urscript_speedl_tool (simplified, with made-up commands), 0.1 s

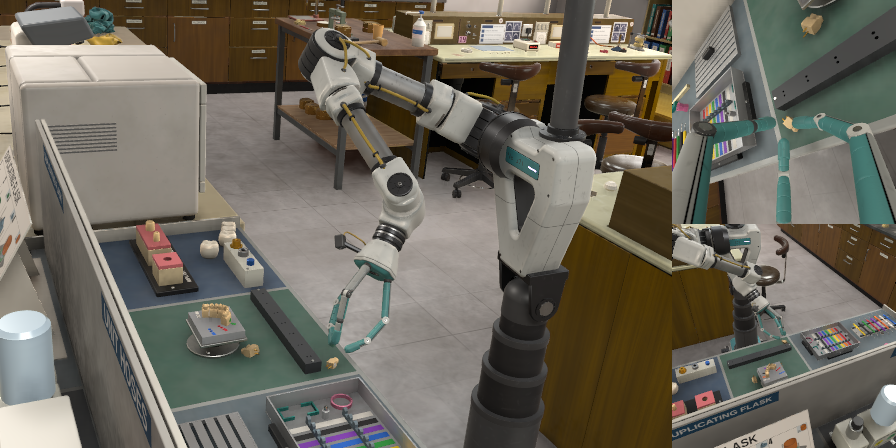R 65 743 1213, -38 71 -60, 38 71 60, 24, tips 0 -18 199, 16 9 199, -16 9 199. Base. Camera 784, 3 39 92, 100 -8 0

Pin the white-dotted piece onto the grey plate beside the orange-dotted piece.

speedl(in_tool([0.000, 0.000, 0.014, 0.00, 0.00, 0.00]), a=5)
rq_move(220)
set_thumb([0.000, 0.000, 0.000])
set_index([0.000, 0.000, 0.000])
set_middle([0.000, 0.000, 0.000])
set_base([0.000, 0.000, 0.00])
